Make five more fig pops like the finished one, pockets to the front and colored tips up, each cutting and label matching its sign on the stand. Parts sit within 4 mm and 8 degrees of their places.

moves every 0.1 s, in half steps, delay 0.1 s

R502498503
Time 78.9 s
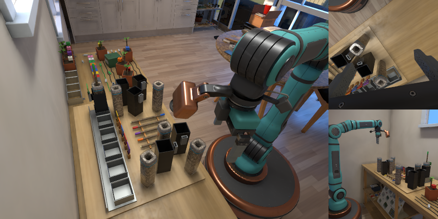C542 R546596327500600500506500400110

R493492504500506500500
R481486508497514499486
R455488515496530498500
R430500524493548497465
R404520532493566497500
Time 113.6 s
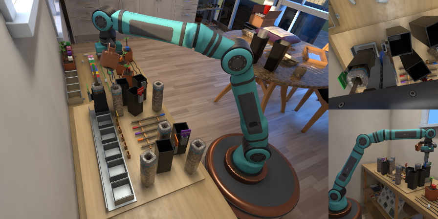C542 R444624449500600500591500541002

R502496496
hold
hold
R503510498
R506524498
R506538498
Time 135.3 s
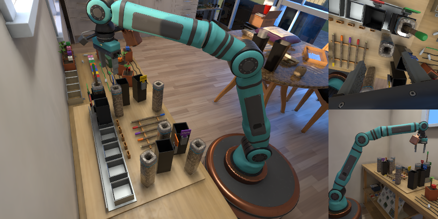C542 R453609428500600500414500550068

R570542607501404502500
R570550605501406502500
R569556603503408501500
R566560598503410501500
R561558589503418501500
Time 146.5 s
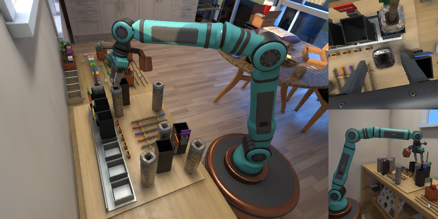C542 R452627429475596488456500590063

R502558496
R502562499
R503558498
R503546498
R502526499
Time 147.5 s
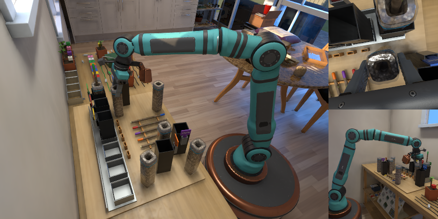C542 R452641428475596488456500590045

hold
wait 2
R502472499
R502444499
R502402499
R504376499
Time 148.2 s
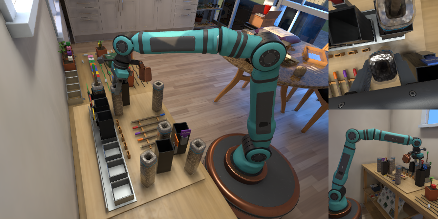C542 R452636428476596488456500590041

R502358499
R502352499
R502352499
R501354497
R498368489
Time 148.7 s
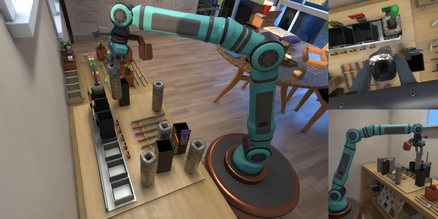C542 R452605428476596488456500590041

R489392479
R477428458500502500500
R466462436500506500500
R453502413500506500500
R449532407498508501500
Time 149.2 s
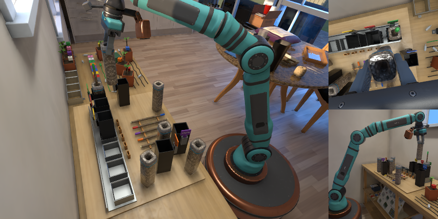C542 R447587420476596489458500591041

R456550421
R471548445499504503500
R488530474
R498512489
R502500499500500500500
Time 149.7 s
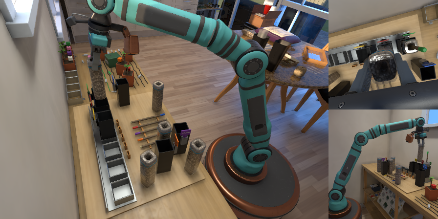C542 R440597407475596489461500592041

hold
hold
R503510501500498500500
R506524501
R506538501500498500500
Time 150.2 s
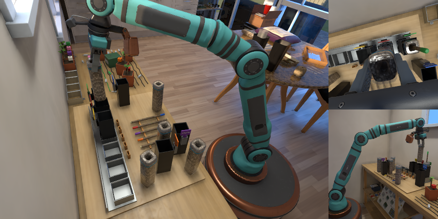C542 R440597407475596489461500592041

R504542499
R503552501
R503564501
R503580501
R501588502
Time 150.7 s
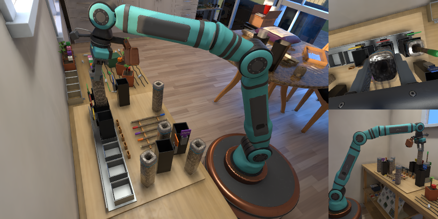C542 R440610407475596489460500592041

R501594502
R501592502
R503584501
R503572501
R503554501
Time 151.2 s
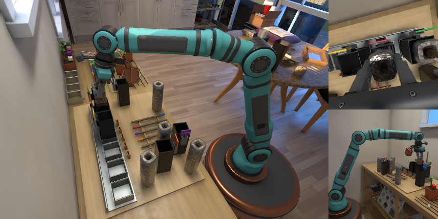C542 R439631407475596489460500592041

R503538501
R502518499
R502506499500500500511
hold
hold
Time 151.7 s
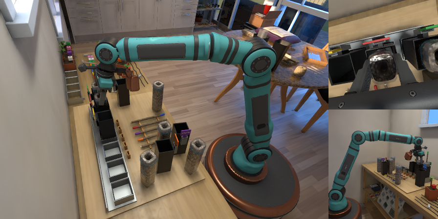C542 R439638407475596489460500592052

hold
hold
hold
hold
R502498499500500500487
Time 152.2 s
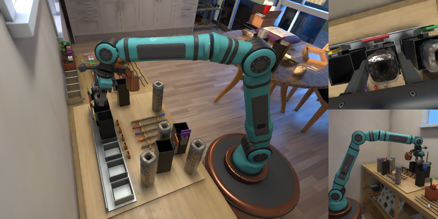C542 R439638407475596489460500592052

hold
hold
hold
R503498501
hold
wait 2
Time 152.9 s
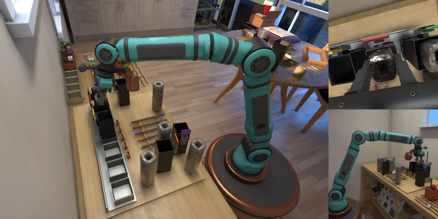C542 R439638407475596489460500592041

R500494500
hold
R500496500500502500500
R502500499
hold
R502498499500500500511
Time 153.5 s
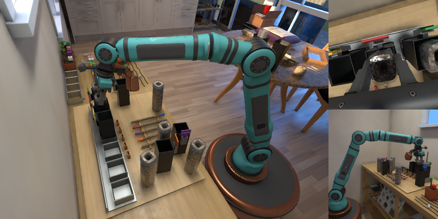C542 R439638407475596489461500592041

hold
hold
hold
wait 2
R502474499
R502452499
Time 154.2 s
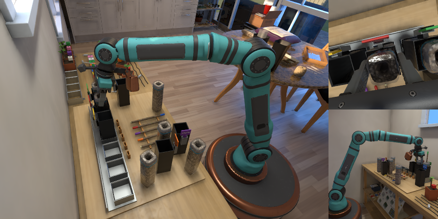C542 R439638407475596489461500592052

R503426501
R508422505
R526436514502496499500
R548458526502492499505
R579478541503484498500
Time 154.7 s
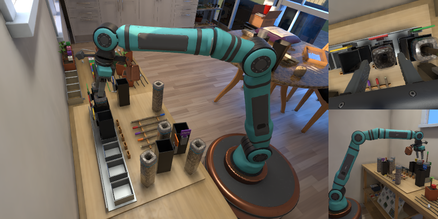C542 R442624409476596489459500591052

R603488555502480496500
R617494562502478496500
R622498566502478496500
R624504565504476495500
R625506567506476494506
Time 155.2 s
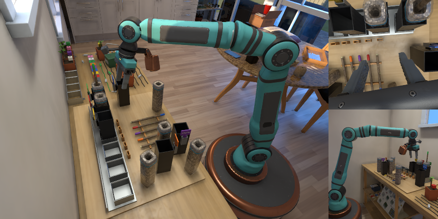C542 R467623423480597487444499583057

R625508567505476492500
R622508566504476495500
R621510565503478493500
R614510562504478495500
R595508550504482495500
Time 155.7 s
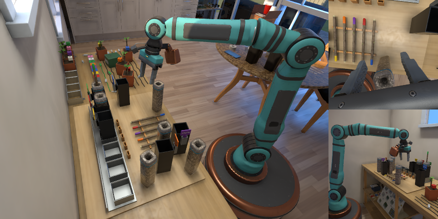C542 R493626438486598487430500572063

R569506536502486496500
R539504520
hold
R506498501502500499500
hold
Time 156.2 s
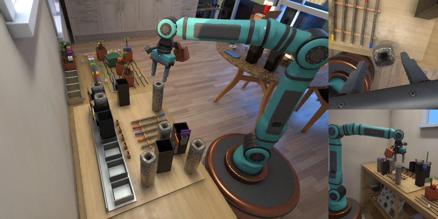C542 R502627443489598487426501567063

hold
hold
hold
R502516499
R502536499
R502558499
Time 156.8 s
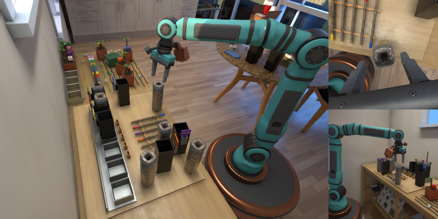C542 R502629443489599487426500567063

R502562499
R502558499
R502546499
R502528499
hold
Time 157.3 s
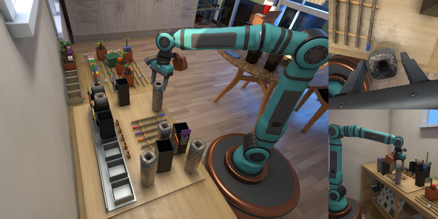C542 R502641443489598487426500567063

hold
hold
R503496501500502500476
hold
hold
hold
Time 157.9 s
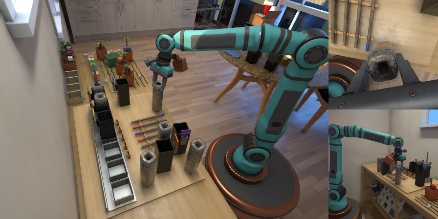C542 R502642443489598487426500568043

hold
hold
R502476499
R501452497
R498424494
R491412487501502502500
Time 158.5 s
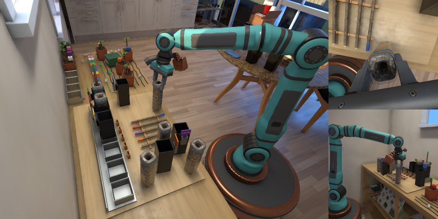C542 R502637443489599487426501568042

R472410468501506502500
R452412448500512500500
R433420429500516500500
R424424420500516500500
R421428415498516501500
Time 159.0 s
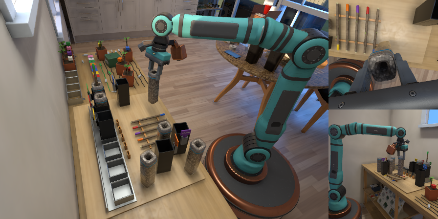C542 R493619433488599489432500573042

R419430412498518501500
R416436411498520501500
R416438411501520502500
R416442411499518503500
R415446410498518501500
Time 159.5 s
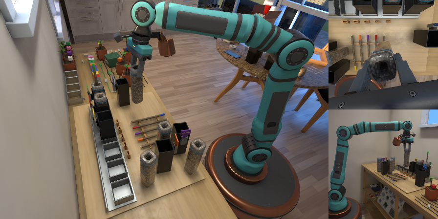C542 R474604414486599491443500582042

R414450408498520501500
R414458408500520500500
R416466411500518500500
R424478420498516501500
R442496440498514501500
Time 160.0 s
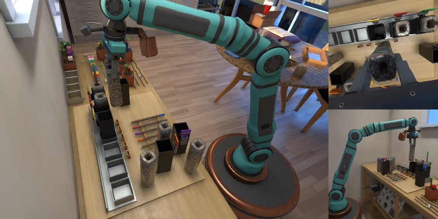C542 R455595394485599493456500590042

R464512459
R485512481499504503500
hold
hold
hold
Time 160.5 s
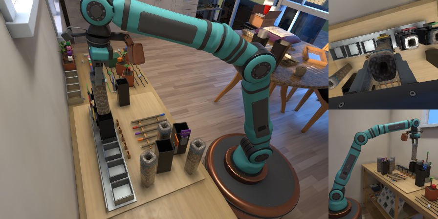C542 R449597386484599494461500592042

hold
hold
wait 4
R504510502
R504524502
R504538502
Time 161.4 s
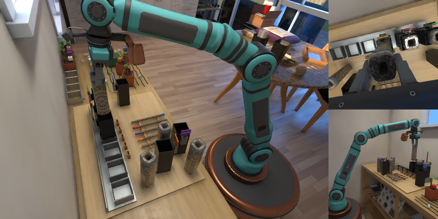C542 R449598387484598493461500592042

R503542501
R500552500
R500564500
R503580501
R503588501
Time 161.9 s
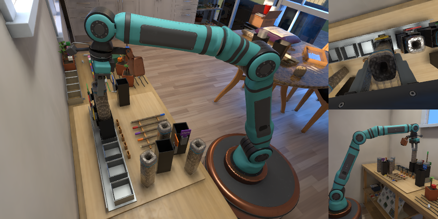C542 R448612387484598493461500592042

R503592501
R503592501
R503584501
R503572501
R503554501
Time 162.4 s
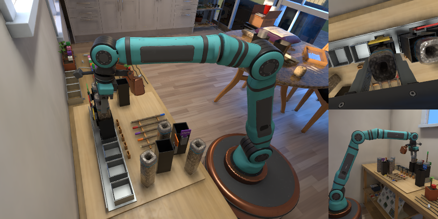C542 R449632387484598493461500592042

R501538502
R503520501
R501506502499500498511
hold
hold
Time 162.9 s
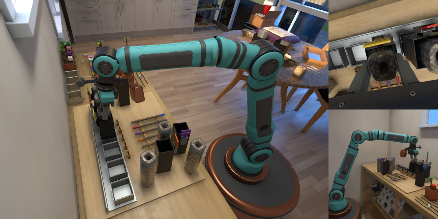C542 R449638387485599493461500592053

hold
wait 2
R503474501
R503450501
R503422501
R503412508501496502500
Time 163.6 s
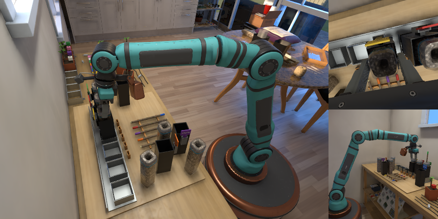C542 R449631387485599493461501592053

R502414525503482501500
R506422549504466499517
R508432578505446497500
R509436602508430497523
R511442619509418496500
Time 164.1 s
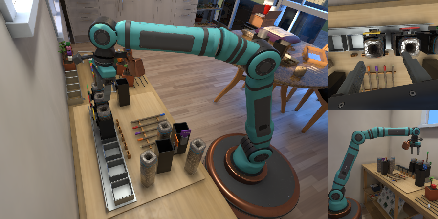C542 R449615399488599492436498577084

R512452628511412498500
R513466634511410495500
R513478637511408495508
R511496638512406497500
R512514635512408497500
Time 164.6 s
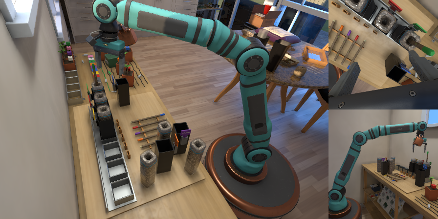C542 R451608428496600494402497517092

R511538624511416498500
R509560606509426496500
R507584581508444497500
R505594556506460498500
R505588533504478499500
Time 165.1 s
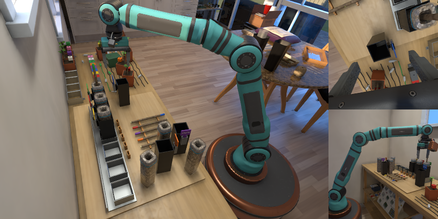C542 R452622450500600499406500465092

R503570515503488501500
R502540503
R503516498
hold
hold
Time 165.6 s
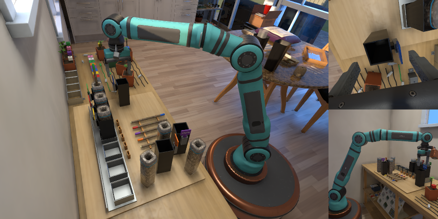C542 R453631453500600500409500460092

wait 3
R501496497
R501496494
hold
R502498496
hold
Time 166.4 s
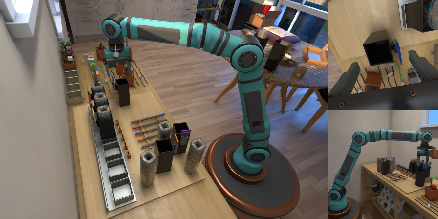C542 R453631452500600500408500460092

hold
R502520499
R502544499
R502572499
R502580499
R503574498
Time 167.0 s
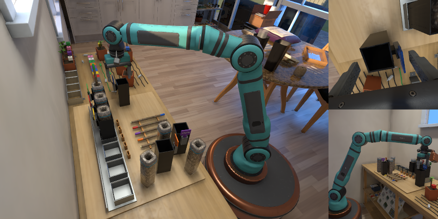C542 R452642452500600500408500460092

R503558498
R503532498
R502512499
hold
hold
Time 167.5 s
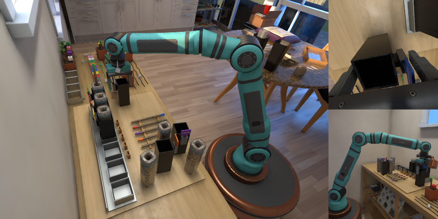C542 R453650452500600500408500460092

R502498499500500500483
hold
hold
hold
hold
hold
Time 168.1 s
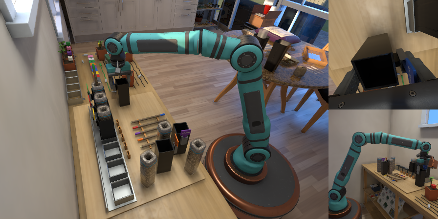C542 R452650452500600500408500460077

R503474498
R505450497
R517422486
R533412474
R554406455
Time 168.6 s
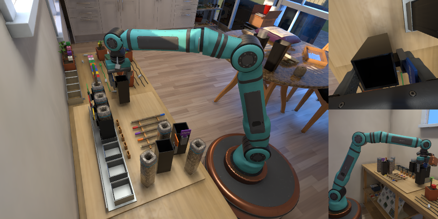C542 R454642451500600500408500460078

R570404443
R577406431
R576408422500502500500
R569412412
R560416406
